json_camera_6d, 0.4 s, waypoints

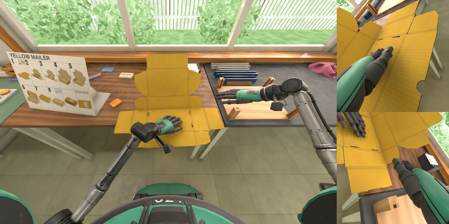R 334 -14 570, -3 59 80, -77 -53 36, 30, tips 56 104 74, 27 143 97, 4 154 101, -18 145 97, -40 123 85. L -3 121 591, 5 56 83, -66 64 -39, 30, tips 55 -104 74, 27 -143 97, 4 -154 101, -17 -143 99, -40 -123 85. Base. Head 0 45. Camera 1300, 0 -62 -79
{"right": {"position": [0.334, -0.014, 0.570], "rotation": [-0.636, 0.610, -0.474, -0.771, -0.525, 0.359], "gripper": 0.030, "thumb": [0.056, 0.104, 0.074], "index": [0.027, 0.143, 0.097], "middle": [0.004, 0.154, 0.101], "ring": [-0.018, 0.145, 0.097], "little": [-0.040, 0.123, 0.085]}, "left": {"position": [-0.003, 0.121, 0.591], "rotation": [0.751, 0.524, -0.402, -0.659, 0.641, -0.394], "gripper": 0.030, "thumb": [0.055, -0.104, 0.074], "index": [0.027, -0.143, 0.097], "middle": [0.004, -0.154, 0.101], "ring": [-0.017, -0.143, 0.099], "little": [-0.040, -0.123, 0.085]}, "base": [0.000, 0.000, 0.000], "head": [-0.007, 0.793]}

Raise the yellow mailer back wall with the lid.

{"right": {"position": [0.333, -0.014, 0.572], "rotation": [-0.630, 0.610, -0.481, -0.776, -0.520, 0.358], "gripper": 0.047, "thumb": [0.079, 0.062, 0.100], "index": [0.023, 0.123, 0.115], "middle": [0.004, 0.139, 0.115], "ring": [-0.016, 0.136, 0.106], "little": [-0.038, 0.121, 0.088]}, "left": {"position": [-0.007, 0.133, 0.598], "rotation": [0.747, 0.521, -0.413, -0.665, 0.595, -0.451], "gripper": 0.015, "thumb": [0.055, -0.104, 0.075], "index": [0.027, -0.143, 0.097], "middle": [0.006, -0.127, 0.123], "ring": [-0.017, -0.143, 0.100], "little": [-0.040, -0.123, 0.085]}, "base": [-0.001, 0.000, 0.000], "head": [-0.007, 0.793]}
